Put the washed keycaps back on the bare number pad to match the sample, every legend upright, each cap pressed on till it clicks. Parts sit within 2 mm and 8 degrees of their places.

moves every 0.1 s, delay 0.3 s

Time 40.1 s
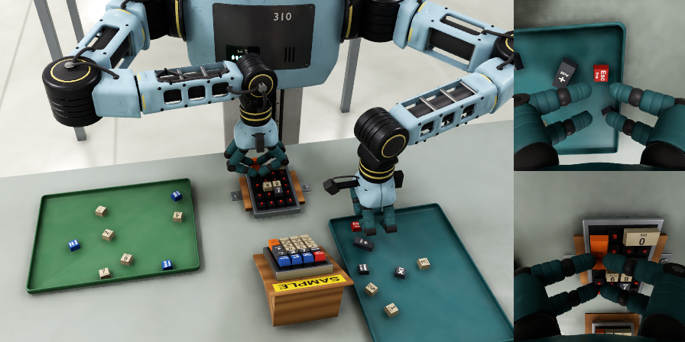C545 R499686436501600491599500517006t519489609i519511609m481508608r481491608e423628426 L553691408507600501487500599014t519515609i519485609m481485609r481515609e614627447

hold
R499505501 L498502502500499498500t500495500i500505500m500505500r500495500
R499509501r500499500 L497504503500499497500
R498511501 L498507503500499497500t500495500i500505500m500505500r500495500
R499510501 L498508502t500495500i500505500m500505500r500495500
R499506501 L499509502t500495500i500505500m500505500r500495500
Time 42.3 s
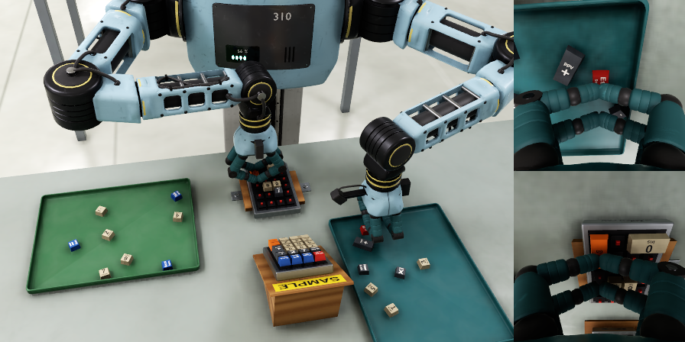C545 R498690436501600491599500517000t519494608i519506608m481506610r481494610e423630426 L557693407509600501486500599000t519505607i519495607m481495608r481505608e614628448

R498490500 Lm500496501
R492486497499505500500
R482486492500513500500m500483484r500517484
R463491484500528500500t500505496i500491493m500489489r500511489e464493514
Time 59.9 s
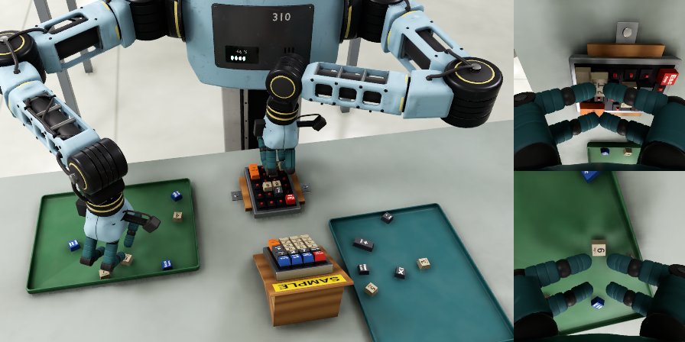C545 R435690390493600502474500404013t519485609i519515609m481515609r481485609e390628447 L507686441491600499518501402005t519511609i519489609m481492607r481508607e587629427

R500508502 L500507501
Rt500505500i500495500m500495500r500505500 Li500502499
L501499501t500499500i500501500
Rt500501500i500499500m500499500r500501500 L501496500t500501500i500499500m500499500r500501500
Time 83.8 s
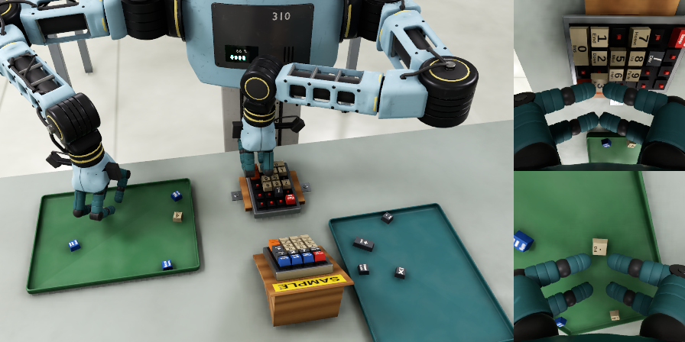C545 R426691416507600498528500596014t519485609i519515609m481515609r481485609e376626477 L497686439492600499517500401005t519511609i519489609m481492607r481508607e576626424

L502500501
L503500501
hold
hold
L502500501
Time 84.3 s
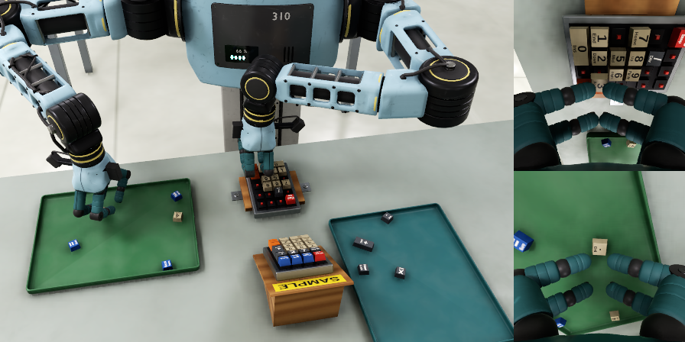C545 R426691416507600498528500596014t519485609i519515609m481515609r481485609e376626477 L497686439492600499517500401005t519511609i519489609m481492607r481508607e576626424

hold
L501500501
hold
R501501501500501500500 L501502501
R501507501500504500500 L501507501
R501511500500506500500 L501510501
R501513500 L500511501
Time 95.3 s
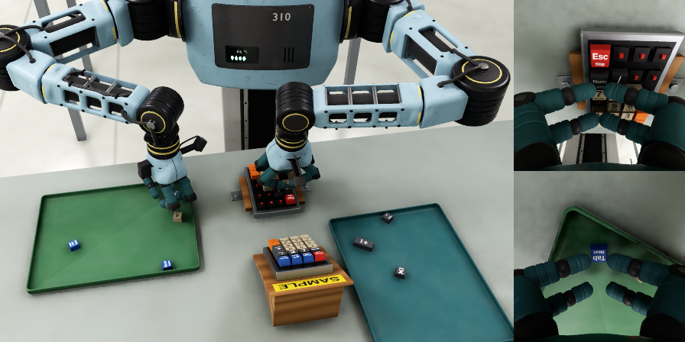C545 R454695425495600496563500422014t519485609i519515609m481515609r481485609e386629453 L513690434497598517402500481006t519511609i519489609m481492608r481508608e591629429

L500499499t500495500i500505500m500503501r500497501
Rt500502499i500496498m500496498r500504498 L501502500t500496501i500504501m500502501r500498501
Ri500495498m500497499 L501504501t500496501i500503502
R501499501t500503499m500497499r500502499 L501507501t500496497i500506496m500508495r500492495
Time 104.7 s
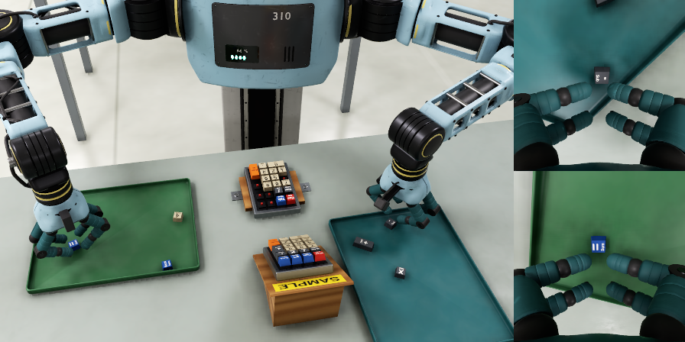C545 R417690392504600494584500554013t519485609i519515609m481515610r481485609e380626463 L568692414508599509428500569014t519515609i519485609m481485609r481515609e621627458

L500502501
Lt500499500i500501500m500501500r500499500
Lt500499498i500503497m500503497r500497497
hold
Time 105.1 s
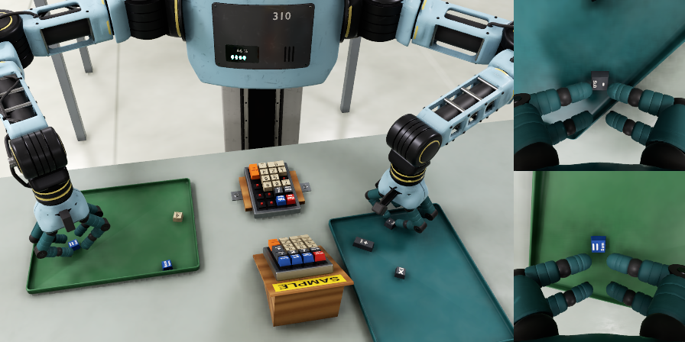C545 R417690392504600494584500554013t519485609i519515609m481515610r481485609e380626463 L568695414508599509428500570012t519514609i519486609m481486609r481514609e621628458

Lt500497499i500505498m500504498r500496498
hold
hold
hold
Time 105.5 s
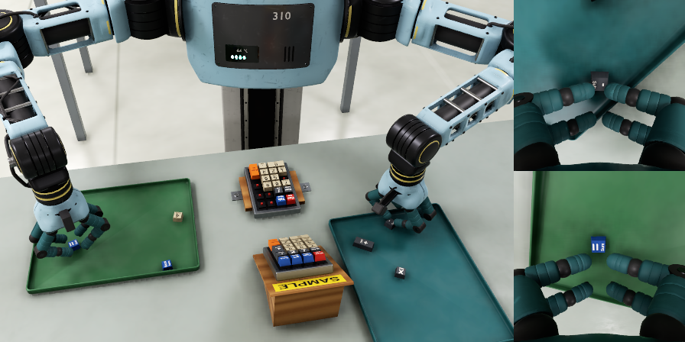C545 R417690392504600494584500554013t519485609i519515609m481515610r481485609e380626463 L568695414508599509428500570008t519512608i519488608m481490607r481510607e621628458

L501500501
L501498501t500497499i500504498m500501500r500499500
L501495501i500505497m500502499r500498499
L499492501500499500500t500496498i500506497
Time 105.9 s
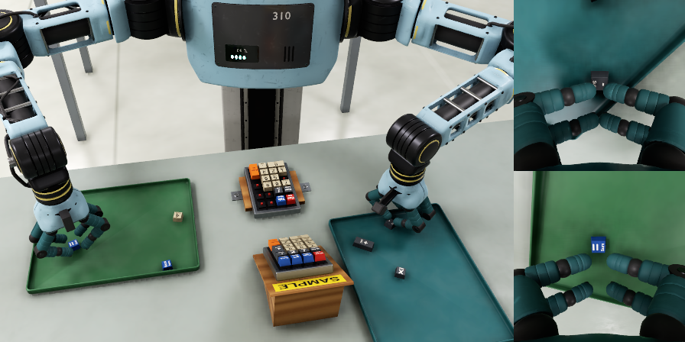C545 R417690392504600494584500554013t519485609i519515609m481515610r481485609e380626463 L568695414508599508428500570006t519511608i519489608m481492607r481508607e621628458

L494488503500494500500i500507496m500503498r500497498
L486485505500487500500t500495497i500508496m500503498r500497498
L472482509500473500500i500508495m500504498r500496498
L457481513500459500500m500503499r500497499
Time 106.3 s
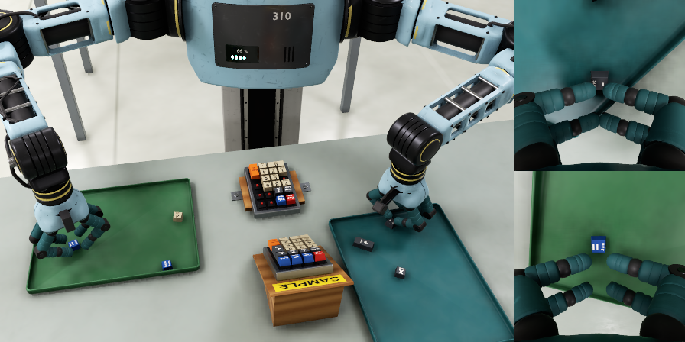C545 R417690392504600494584500554013t519485609i519515609m481515610r481485609e380626463 L568694414508599509428500570006t519511609i519489609m481493607r481507607e621628458

L442482516500444500500i500507495m500502499r500498499e480495469
L431483518500434500500t500496498i500506496m500501500r500499500e474495464
L425488517500428501500i500505497e468496461
L423493516500426501500t500497499m500499500r500501500e462498460
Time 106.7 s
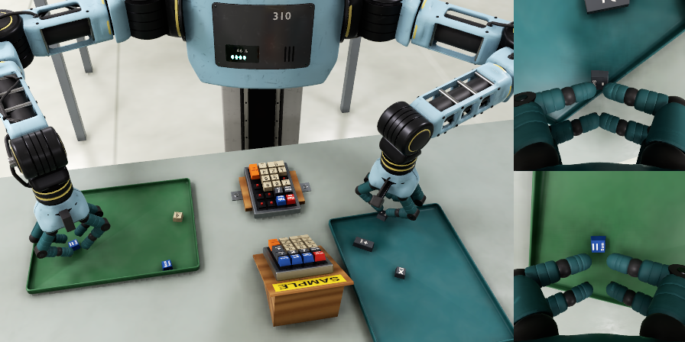C545 R417690392504600494584500554013t519485609i519515609m481515610r481485609e380626463 L560689416506599510413500550005t519511609i519489609m481494607r481506606e619627455

L423497513501425501500i500504497e459499461
L424499511501425501500t500498499m500499500r500501500
L426500509500425502500i500503498
L428500507499426502500
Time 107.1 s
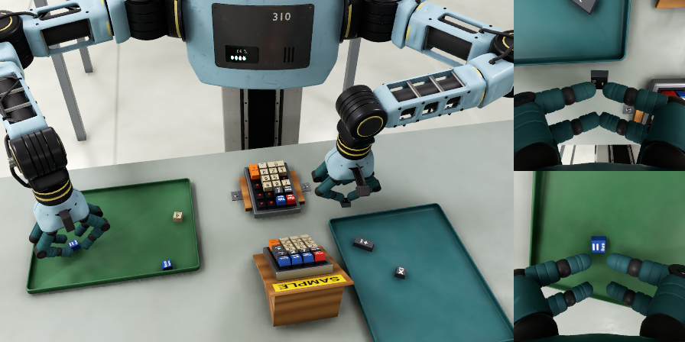C545 R417690392504600494584500554013t519485609i519515609m481515610r481485609e380627463 L537685421498599511403501476005t519511609i519489610m481493607r481507607e610625442

L434502506499431502500
L443503505500438502500
L458504504500452501500
L472504502500466501500
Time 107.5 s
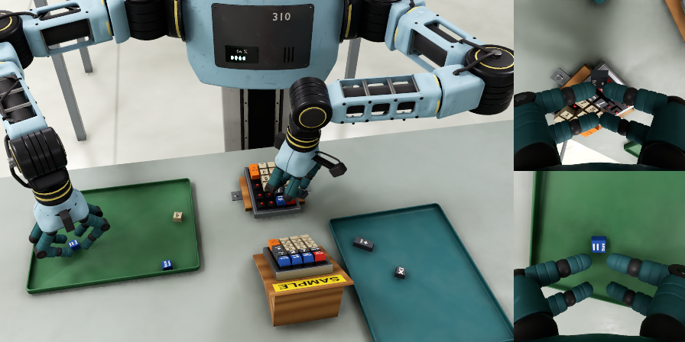C545 R417690392504600494584500554013t519485609i519515609m481515610r481485609e380627463 L513684424491599506452500412005t519511609i519489610m481492607r481508607e594625430

L485503502499481501500
hold
L498500501
hold
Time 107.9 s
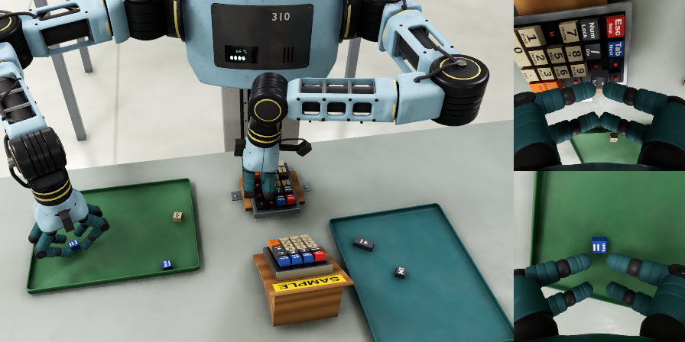C545 R417690392504600494584500554013t519485609i519515609m481515610r481485609e380627463 L497686424489599499510500400005t519511609i519489610m481492607r481508607e579626425

L500500500500500501500
hold
L501500501
R501502501 L501502501
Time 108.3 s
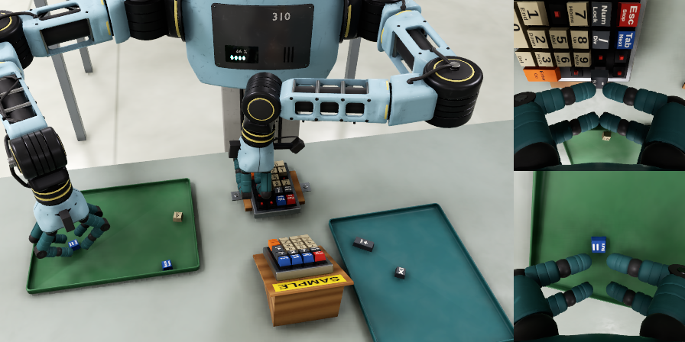C545 R417690392504600494584500554013t519485609i519515609m481515610r481485609e380627463 L495686424488599498517500402005t519511609i519489610m481492607r481508607e578626424

R500509501 L499507500
R500513502500501500500 L498510499
R500514502 L499511500
R500510501 L500508500500499500500
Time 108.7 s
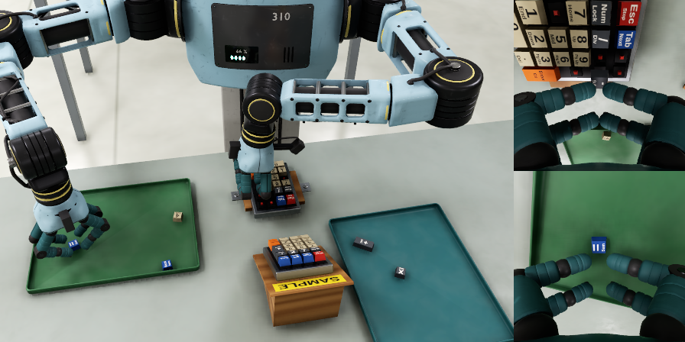C545 R417691392504600494584500554013t519485609i519515609m481515610r481485609e380627463 L495686424488599498517500402005t519511609i519489610m481492607r481508607e578626424

L501505501
R501502501t500505500i500495500m500495500r500505500 L501501501t500499499i500502499e500498500
L501497501500500500500t500501500i500501500e499495499
R501500501t500501500i500498499m500498499r500502499e501498497 L501495501t500502500i500498500m500498500r500502500
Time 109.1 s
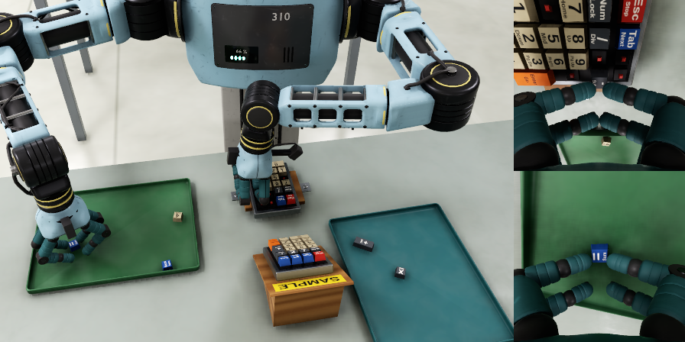C545 R416695392504600494585500553013t519485609i519515609m481515610r481485609e380628463 L494690424488599498518500402005t519511609i519489610m481492607r481508607e577628424

Rt500501498i500497497m500497497r500503497 L503494501t500503500i500497500m500497500r500503500
Rt500503498i500495497m500496497r500504497 L503494501t500495500i500501500m500503502r500497502
Ri500496498 L503498502t500495500i500501500m500503502r500497502
L502500501t500495499i500501499m500504501r500496501
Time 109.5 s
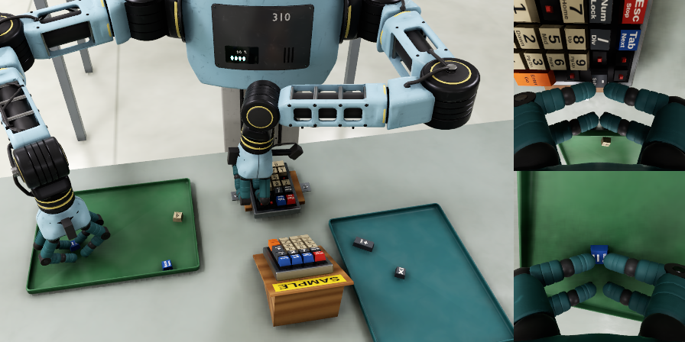C545 R417695392504600494585500553007t519488609i519512609m481511609r481489609e380628463 L494689424488599498518500402007t519512609i519488610m481491607r481509607e577627424

R501498501i500496498m500498499 L502503501t500499499i500502499m500501500r500499500
R501496501i500495497m500498499r500502499 L501505501t500495496i500509494m500507494r500493494
R501493501t500504498i500494497m500497499 L501508501t500492493i500515489m500513488r500487488
R504489502500499500500r500503499 L501509501t500490491i500516486m500517484r500483484
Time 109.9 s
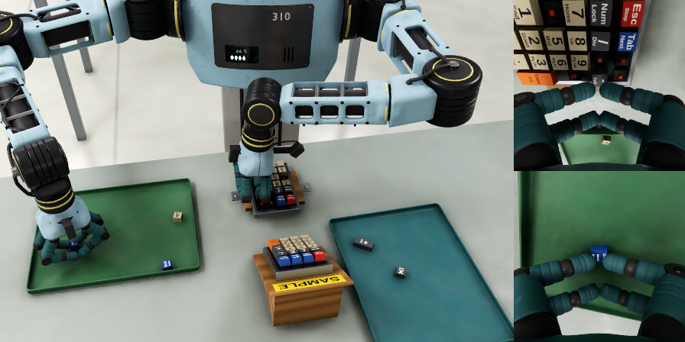C545 R416695392504600494585500553006t519489608i519511608m481508607r481492606e380627463 L495688424488599498518500402002t519507609i519489609m481493610r481507609e578626424

R509485504500497500500t500505497i500493496m500497498r500503498 L501508501t500491493i500514488m500516486r500484486
R521483507500493500500i500492495m500496498r500504498 Li500513490
R536482510500488500500t500505497 Lt500492495
R551482514500482500500m500498499r500503499 L502500501
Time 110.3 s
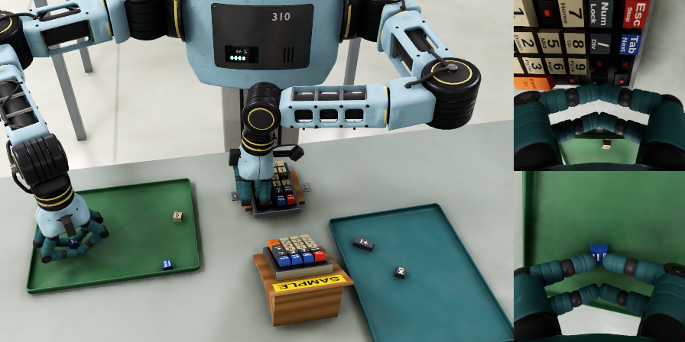C545 R417693392504600494585500553006t519489609i519511609m481506606r481493606e380627463 L495691424488599498518500402000t519504605i519495605m481495607r481505607e577627424

R563482517500478500500t500504498i500493496r500502499 L502493501
R570485520500475500500i500494496m500499499r500501499 L506488500500501501500
R574490522500474500500i500494497r500501500e519496468 L514485500500502500500i500513489
R575495523500474499500t500503498i500495497m500500499r500501500e524496465 L530488498500505500500t500493494i500511490m500513488r500487488e511494503
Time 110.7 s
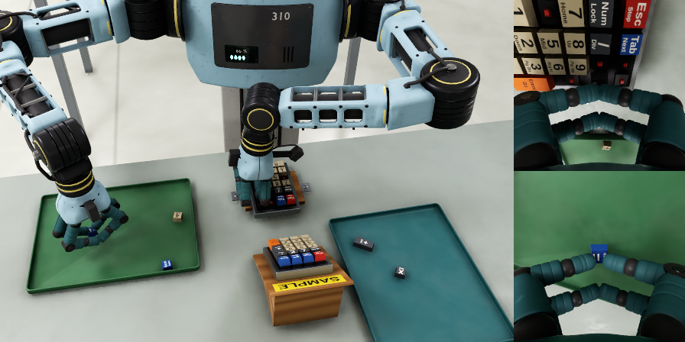C545 R428688395505600494576500565006t519489609i519511609m481506607r481494607e381626461 L495691424489599498518500402000t519504606i519495606m481495608r481505607e577627424

R575498524500474499500t500502499m500501500r500499500e528496463 L550493496500508499500t500500499i500504497m500505495r500495495e547498516
R574499524500474499500i500496497e534497461 L569497490500512499500t500508502i500494501m500494500r500506500
R574499523500473499500 L584499484500514499500t500510503i500491503m500490502r500510502
R574499524500473499500 L589500475500516499500t500508502
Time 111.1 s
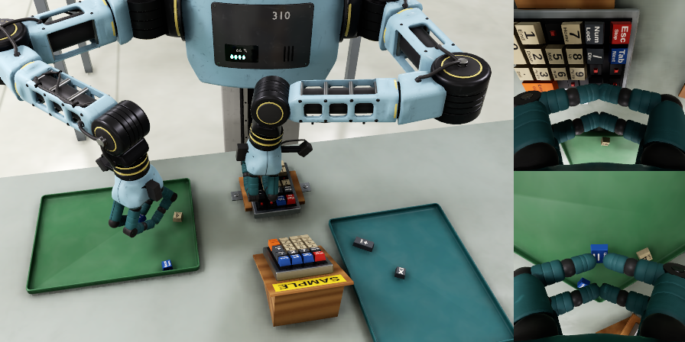C545 R452685402506600495555501584006t519490609i519511610m481507607r481493607e387625452 L500687424489599498515500401000t519504606i519494606m481495608r481505607e581625425

R574500524500473499500 L587500465500517498500m500494501
R573500524500474499500 L580500452500518497500
R572500523501474499500i500495497m500499500r500501500 L572500440500518497500r500501500
R568501522501475498500e558502473 L562503432500517497500i500499500
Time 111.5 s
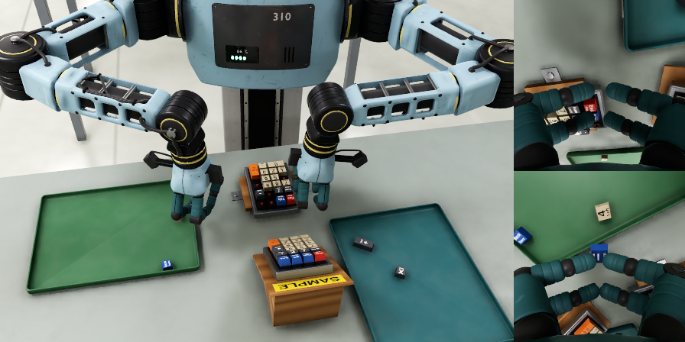C545 R476684410507600497528501596006t519489609i519511609m481508607r481492607e398624439 L526687418489599500499500400011t519514609i519487609m481487609r481513609e603625436

R562502521500477498500e555501479 L552508429499516497500
R551503518500481498500 L540511438499513498500
R537504513500486499500i500496497 L528511452498509498500
R523503509500491499500 L516507470498506498500
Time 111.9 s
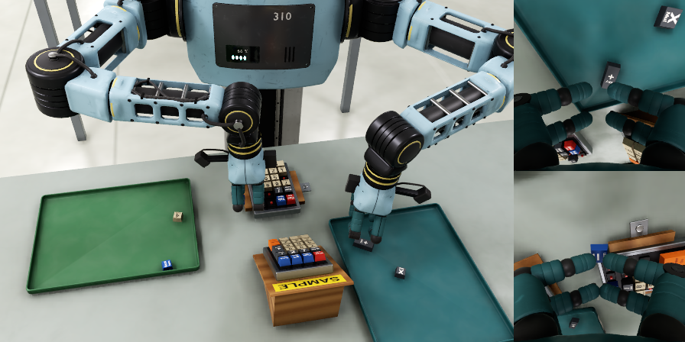C545 R499685417507600500499500600006t519489609i519511609m481507607r481493607e417625428 L549687399491600503480501402013t519515609i519485609m481485609r481515609e613626446

Ri500496498m500501500 L508503484
Rr500499500
Rt500502499
hold
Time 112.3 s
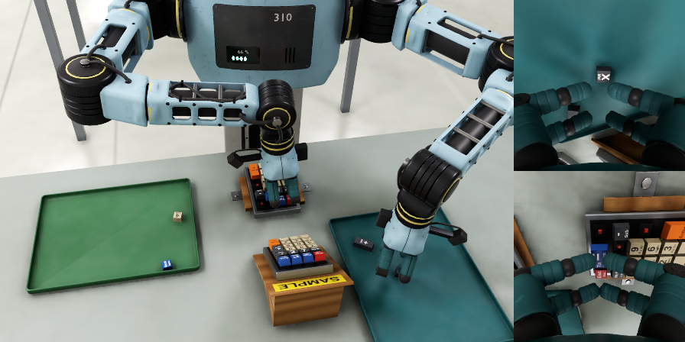C545 R511686421508600502484500599006t519489609i519511609m481507607r481493607e430625424 L558691384493600503470501405014t519515609i519485609m481485609r481515609e610627442

Ri500496497m500499500r500501500
hold
hold
L498499501
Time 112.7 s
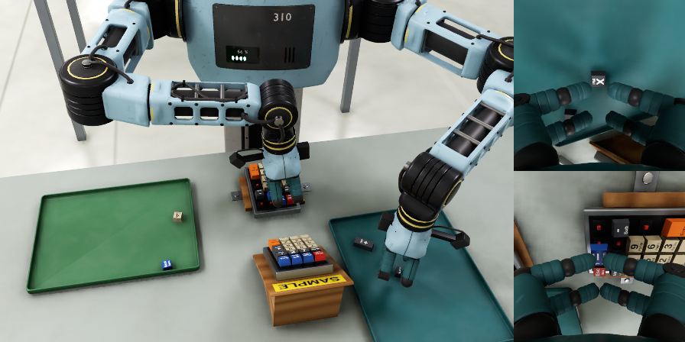C545 R512686421508600502483500598006t519489609i519511610m481508607r481492607e431626424 L559691382493600502469500405014t519515609i519485609m481485609r481515609e609627442

R498500500
Ri500497498r500499500
Rm500501500 L498499501
hold
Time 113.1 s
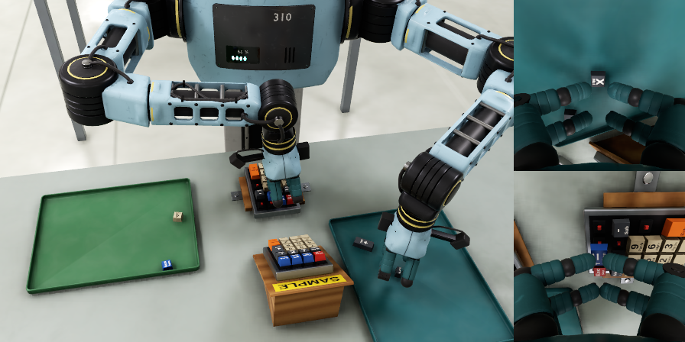C545 R511686421508600502483500598006t519489610i519511609m481508607r481493607e431626424 L559691382494600502469500405014t519515609i519485609m481485609r481515609e609627442

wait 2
R499504502m500499500r500501500 L498505503e499499499
R499508503 L497511504e498501498
R499511503i500496497 L497513504500500501500
R499509502 L497512503
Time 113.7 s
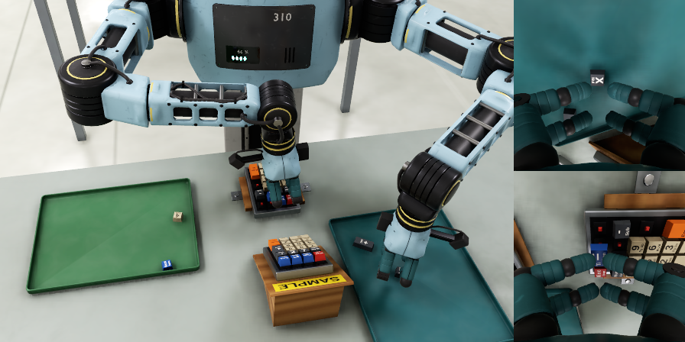C545 R511686421508600502483500599006t519489610i519511609m481508608r481492608e430626424 L559691382494600502469500405014t519515609i519485609m481485609r481515609e609627442

R499506501i500497498
Rt500502499i500498499 L499504502500500500500t500495500i500505500m500505500r500495500
R499499501t500501500i500499500
R499496501t500499500i500501500m500501500r500499500 L499501501m500505500
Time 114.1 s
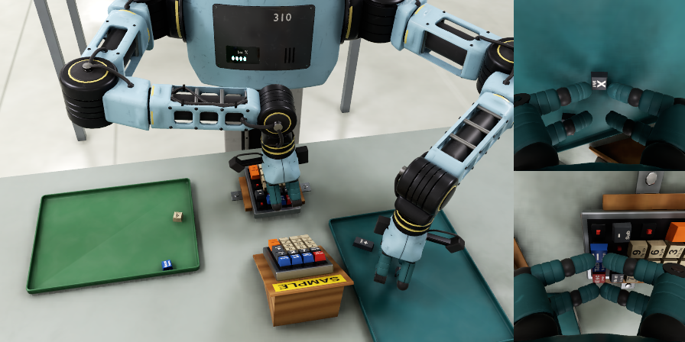C545 R511689421508600502483500598006t519489610i519511609m481508608r481492608e430627424 L558694383493600502469500405014t519515609i519485609m481485609r481515609e609628442

R499494501t500497500i500503500m500503500r500497500 Lt500499498i500503497m500502498r500497497
R499494501t500501499i500499499m500496501r500504501 L499501501
Rt500506496i500492495m500494497r500506497 Lt500496498i500506497m500503498r500497498
R499499500t500505500i500495500m500497501r500503501 Lt500496499i500505498
